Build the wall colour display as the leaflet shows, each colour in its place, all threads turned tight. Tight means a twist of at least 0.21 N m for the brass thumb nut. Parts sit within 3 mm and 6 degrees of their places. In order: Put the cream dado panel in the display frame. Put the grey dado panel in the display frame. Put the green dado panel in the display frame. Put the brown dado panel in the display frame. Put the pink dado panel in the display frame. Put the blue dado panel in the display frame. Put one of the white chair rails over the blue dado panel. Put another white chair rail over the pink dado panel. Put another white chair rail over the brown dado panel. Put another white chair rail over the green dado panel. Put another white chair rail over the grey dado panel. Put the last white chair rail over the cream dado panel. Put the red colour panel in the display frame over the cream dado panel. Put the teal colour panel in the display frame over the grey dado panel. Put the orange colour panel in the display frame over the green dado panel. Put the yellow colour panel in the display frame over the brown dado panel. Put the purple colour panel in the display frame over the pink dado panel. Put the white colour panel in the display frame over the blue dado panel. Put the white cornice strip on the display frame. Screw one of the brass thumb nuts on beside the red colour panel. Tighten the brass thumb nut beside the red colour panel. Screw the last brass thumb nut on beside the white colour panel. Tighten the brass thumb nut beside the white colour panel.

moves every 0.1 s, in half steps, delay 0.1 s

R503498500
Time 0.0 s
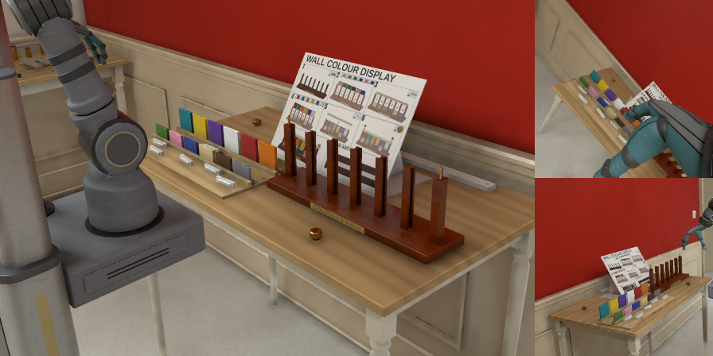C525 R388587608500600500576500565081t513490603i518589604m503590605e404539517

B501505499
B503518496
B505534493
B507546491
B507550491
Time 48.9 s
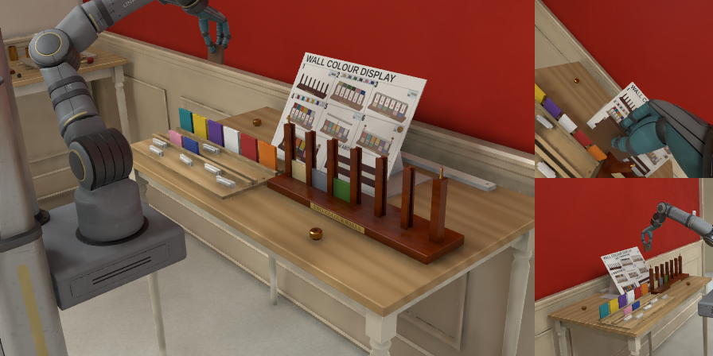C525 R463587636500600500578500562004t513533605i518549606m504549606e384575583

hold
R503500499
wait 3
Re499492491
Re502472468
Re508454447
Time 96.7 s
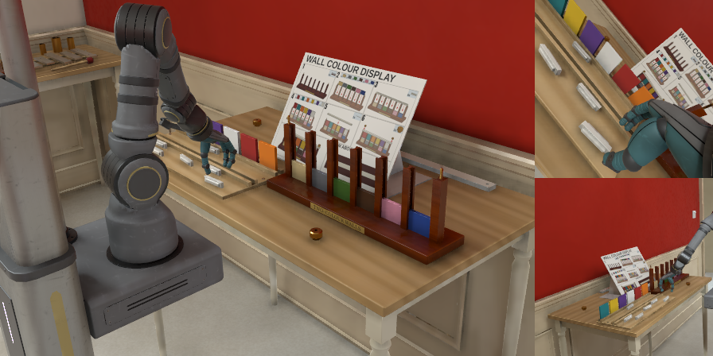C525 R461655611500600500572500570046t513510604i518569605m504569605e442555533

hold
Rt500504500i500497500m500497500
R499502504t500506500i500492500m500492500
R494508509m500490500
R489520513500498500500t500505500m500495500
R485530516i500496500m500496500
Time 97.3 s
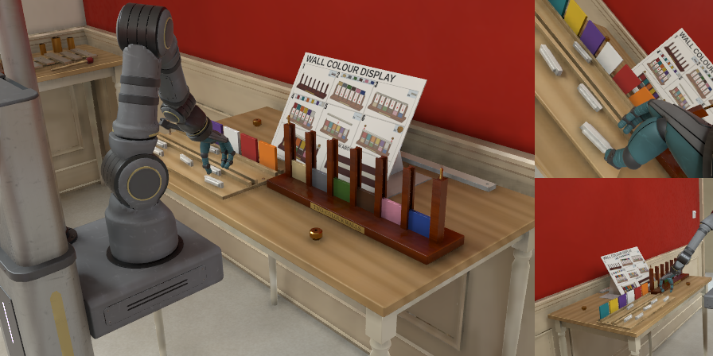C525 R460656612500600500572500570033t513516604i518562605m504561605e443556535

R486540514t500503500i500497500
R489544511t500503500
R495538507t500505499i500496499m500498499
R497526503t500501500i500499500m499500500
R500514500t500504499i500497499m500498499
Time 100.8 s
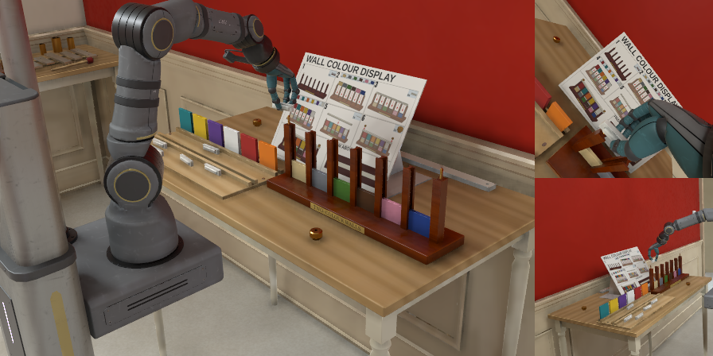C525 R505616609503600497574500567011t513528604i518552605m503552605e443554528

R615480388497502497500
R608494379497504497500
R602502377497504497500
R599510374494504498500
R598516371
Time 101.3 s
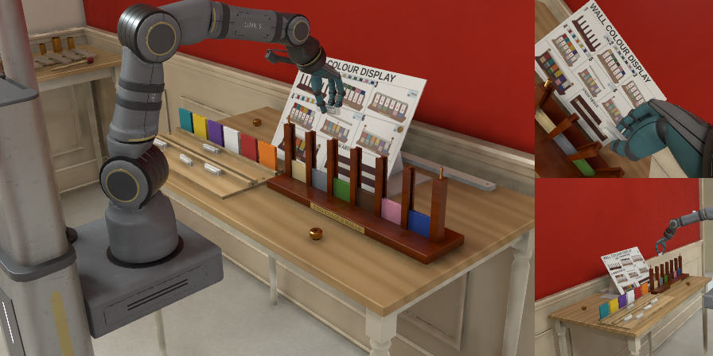C525 R529612585504600494575500566011t513528604i518552605m503552605e446555523

R596522370496502499500
R596524370497502497500
R597524373497502497500e560524451
R600524376497504497500e566534447
R599526384
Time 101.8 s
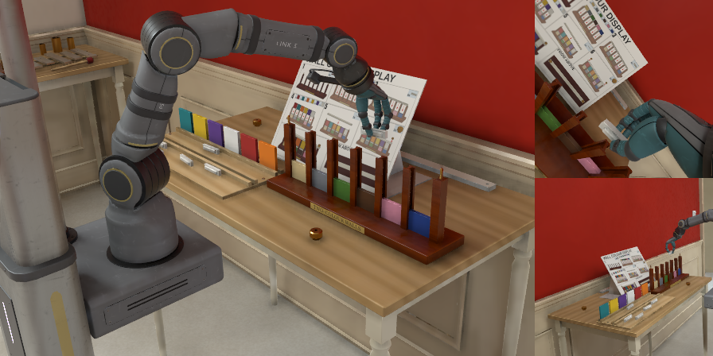C525 R551617557506599492576501565011t513528604i518552605m503552605e456558515

R596528394497502497500
R581528414
R565526438
R540526464
R521524485
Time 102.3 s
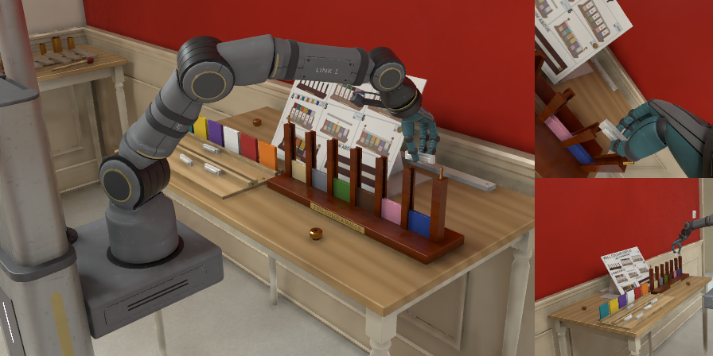C525 R569623537507599490577501564011t513528604i518552605m503552605e470567506

R507518494
hold
R500502500
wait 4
R499500502
hold
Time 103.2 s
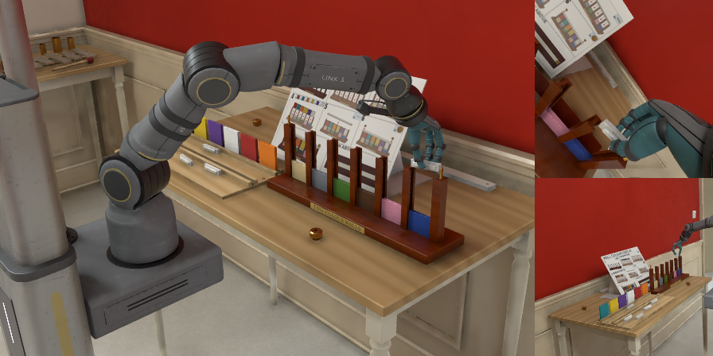C525 R570626535507599490577501564011t513528604i518552605m503552605e473569505

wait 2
R499500502500502500500
R497500501497504501500t504522491i498485494m501492497
R497502501497506503500
R498508499
R500512500
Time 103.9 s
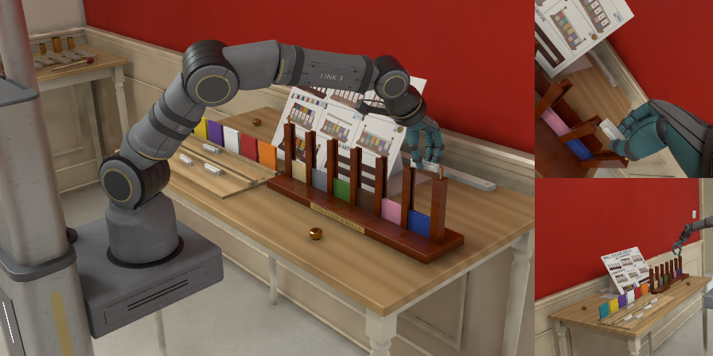C525 R570626535506599489579502562011t514528604i516552605m504551605e472569506

R499512502500502500500
R498508506
R496504505504500501500
R499504502510500508500t501522491
R500506500513500511500
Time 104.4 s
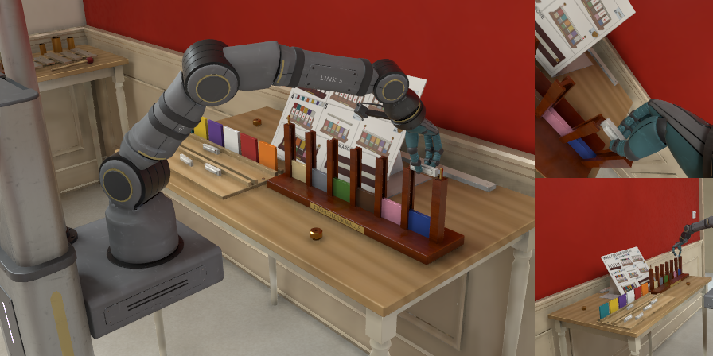C525 R569628536505599490579502561011t514528604i516552605m504551605e472569506

R503508499513500511500
R501508498510500508500
hold
hold
hold
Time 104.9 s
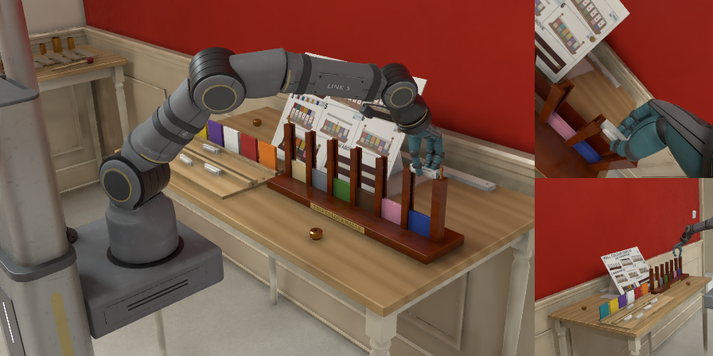C525 R569629536499600497579503561011t512528604i516552605m504552605e475572504

R502510501
R502520501502500501500
R503540499504500501500
R501558498506500502500
R501574498
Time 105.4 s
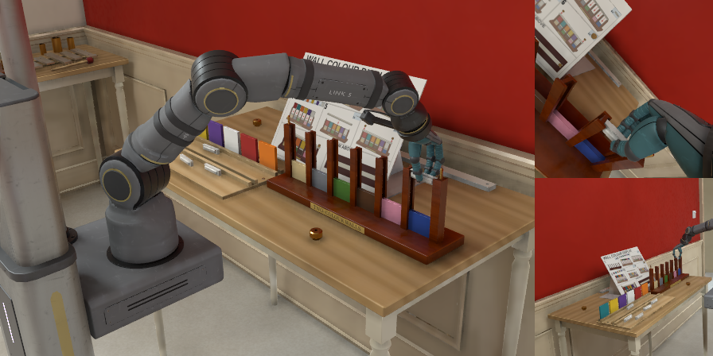C525 R570635535498600499579502561011t512528604i516552605m504552605e476573503

R500580500
R500572500
R500558500
R499538502
R499524502
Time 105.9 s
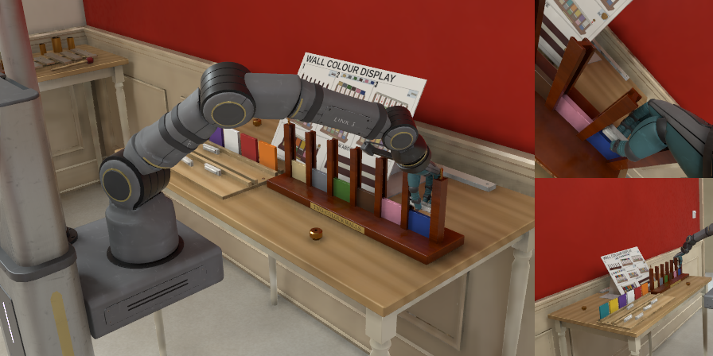C525 R570649535498600500579502561011t512528604i516552605m504552605e479578501

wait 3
R500502500t502517494i501489496m500494498
Rt501506498i500496499m500498499
R500500500t500499500i500501500m500501500
R500496500t500499500i499501500m500501500
R500486500t500498500i499502500m500502500
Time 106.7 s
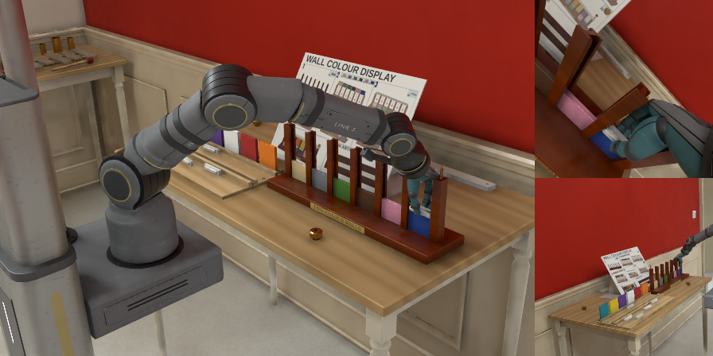C525 R570651536498600500579502561014t512526604i516553605m503553605e480578501

R502470501t500498500i499502500m500502500
R502438501t500494500i500506500m500506500
R502410501t501489500i501511500m500510500
R499398502t501486500i501513500m500513500
R496402505i501509500
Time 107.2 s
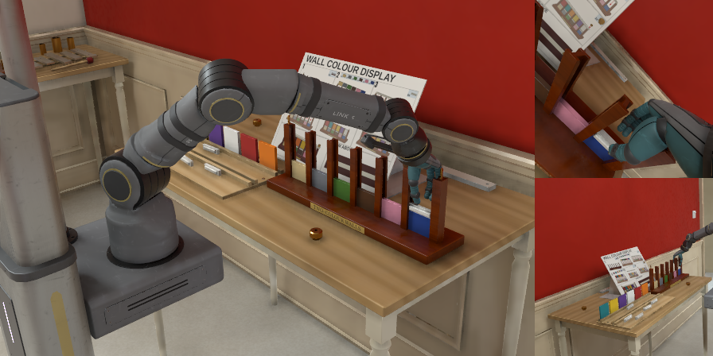C525 R570642535498600500579502561026t512521605i516559605m503559605e478575502

R485420522i501505500
R470436544
R446450578500498500500i501501500e459458522
R427456602
R411460622
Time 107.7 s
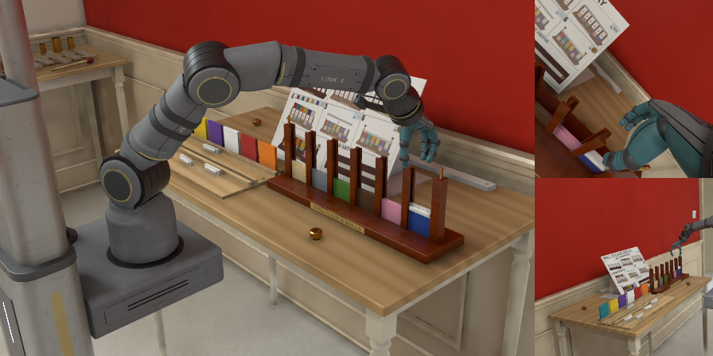C525 R564624544498600500579501562046t513510604i517568605m503569605e469566507

R402466629
R397470631
R395474630
R393478630
R391480629502498501500
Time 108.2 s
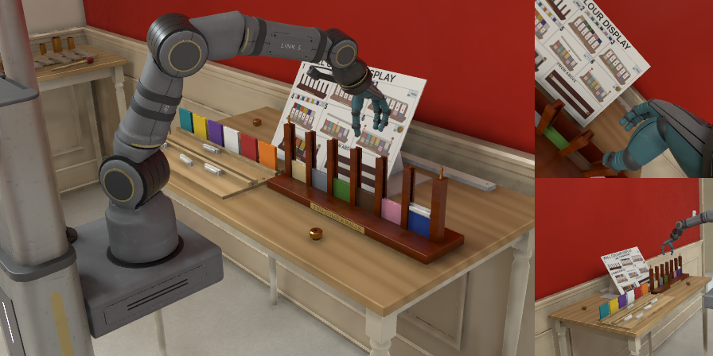C525 R544617569499600500579501562046t513510604i518569605m503569605e457558517

R388484626
R383490622500498500500
R378496618
R374504614
R370514606
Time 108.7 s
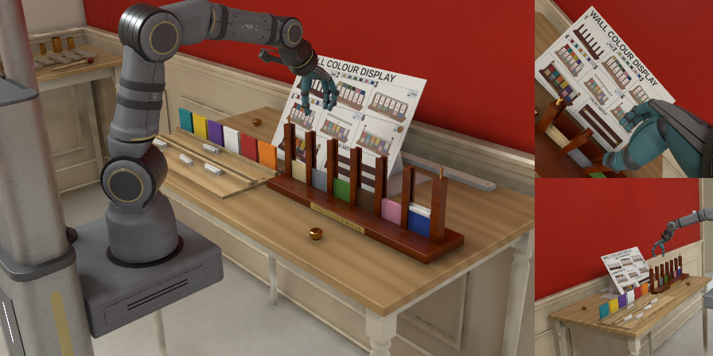C525 R519615597499600500578501562046t513510604i518569605m503569605e445554525

R367526598503498499500
R364540588
R365554580
R367570570
R368584562500500500500e534514539
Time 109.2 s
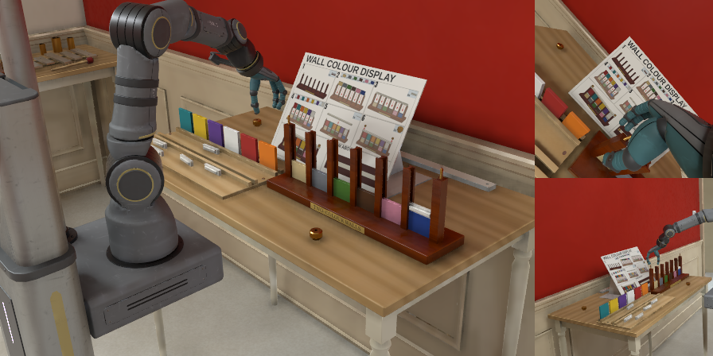C525 R487622619500600500577500563046t513510604i518569605m503569605e443555531

R377600550
R387610541
R410612531
R431606522
R461582512
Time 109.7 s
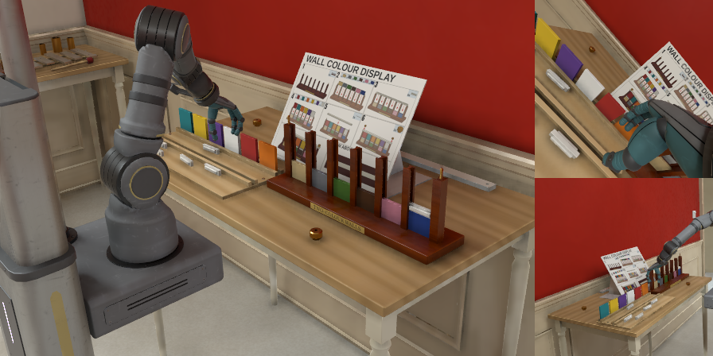C525 R464642629500600500577500563046t513510604i518569605m503569605e449559541

R481558505
R494530500
hold
hold
R503500499500498500500
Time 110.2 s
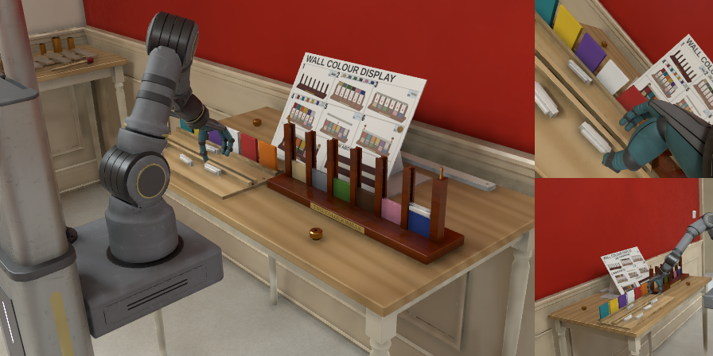C525 R458655631500600500577500563046t513510604i518569605m503569605e452563548

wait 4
R503498499
hold
hold
R498500499t500505500i500495500m500495500
R494504504
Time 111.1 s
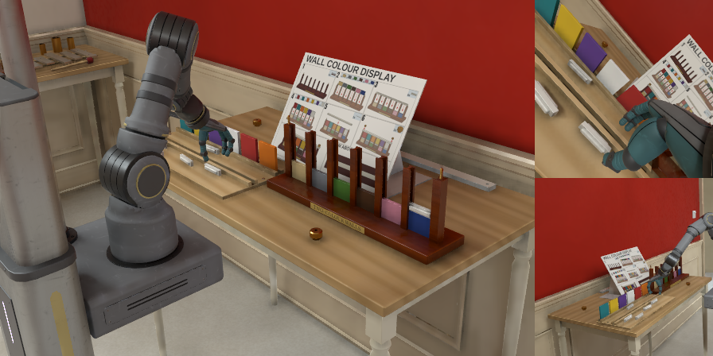C525 R458655631500600500577500564046t513510604i518569605m503569605e452563548

R486512507t500505500i500495500m500495500
R480520512500502500500t500504500i500495500m500495500
R480528512t500500499i500499500m500499500
R484532509t500506499i500496499m500498499
R491528507t500501500i500499500m500499500
